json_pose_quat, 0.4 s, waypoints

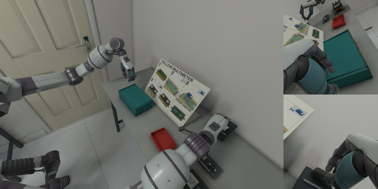R 1119 -408 937, 72 7 -69, 69 7 72, 3, tips 21 46 152, 30 69 154, 6 70 154. L 858 193 943, 0 0 -100, -30 95 0, 30, tips 21 -33 153, 30 -83 155, 6 -84 154. Base. Camera 567 -559 1516, 35 64 -68, 88 -47 1
{"right": {"position": [1.119, -0.408, 0.937], "rotation": [0.264, 0.616, 0.683, 0.290], "gripper": 0.003, "thumb": [0.021, 0.046, 0.152], "index": [0.030, 0.069, 0.154], "middle": [0.006, 0.070, 0.154]}, "left": {"position": [0.858, 0.193, 0.943], "rotation": [0.002, 0.152, -0.988, 0.001], "gripper": 0.030, "thumb": [0.021, -0.033, 0.153], "index": [0.030, -0.083, 0.155], "middle": [0.006, -0.084, 0.154]}, "base": [0.000, 0.000, 0.000]}

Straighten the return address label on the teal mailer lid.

{"right": {"position": [1.079, -0.402, 1.000], "rotation": [0.263, 0.616, 0.684, 0.290]}, "left": {"thumb": [0.022, -0.033, 0.153]}}
